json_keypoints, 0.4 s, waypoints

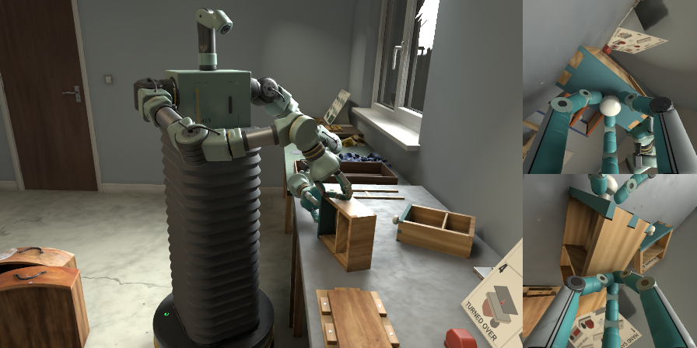R 582 189 990, 23 53 -82, 32 75 57, 0, tips 0 -1 142, 6 7 146, -5 7 146. L 479 214 900, 98 -22 0, 21 92 34, 27, tips 0 22 146, 19 -11 146, -17 -10 146. Base. Camera 1309 -467 1365, -84 45 -31, 47 88 1
{"right": {"points": [554.8, 126.3, 1088.1, 579.2, 181.8, 984.1, 585.7, 196.9, 995.6], "thumb": [0.0, -1.0, 142.2], "index": [5.7, 7.2, 146.0], "middle": [-4.9, 7.5, 146.3]}, "left": {"points": [361.7, 240.5, 900.5, 483.6, 235.3, 908.5, 473.9, 192.5, 892.5], "thumb": [0.0, 22.3, 145.9], "index": [19.0, -10.9, 145.6], "middle": [-17.1, -10.0, 145.7]}, "base": [0.0, 0.0, 0.000]}

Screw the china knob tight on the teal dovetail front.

{"right": {"points": [555.7, 126.5, 1080.7, 573.7, 167.0, 965.7, 592.0, 209.6, 997.2], "thumb": [0.0, 18.5, 129.1], "index": [-24.7, -14.5, 117.5], "middle": [26.2, -15.3, 116.2]}, "left": {"points": [362.3, 240.8, 900.2, 482.2, 227.2, 905.3, 476.3, 201.3, 894.9], "thumb": [0.0, 13.9, 142.7], "index": [9.5, -5.6, 141.6], "middle": [-7.1, -3.8, 140.8]}, "base": [-0.1, 0.0, 0.000]}
